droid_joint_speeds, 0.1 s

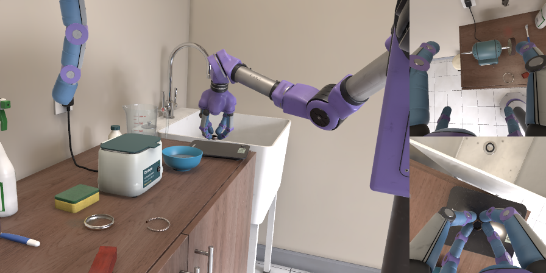R joints 38 36 63 159 111 -38, 669 -674 71, 17 -30 -94, -94 24 -24, 20, tips 0 -17 177, 18 0 176, 4 22 179, -24 -4 179. L joints 21 120 133 -105 84 -28, 471 416 425, 49 18 -85, 64 -74 21, 195, tips 0 110 179, 110 0 179, 0 -110 179, -110 0 179. Camera 95 673 442, 40 -88 -26, -90 -43 5

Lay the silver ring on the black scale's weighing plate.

[0.00, 0.00, 0.00, 0.00, 0.00, 0.00, 0.97, 0.000, 0.000, 0.000, 0.000, 0.000, 0.000, 0.000, 0.000, 0.000, 0.000, 0.000, 0.000, 0.00, 0.00, 0.00, 0.00, 0.00, 0.00, 0.00, 0.000, 0.000, 0.000, 0.000, 0.000, 0.000, 0.000, 0.000, 0.000, 0.000, 0.000, 0.000]
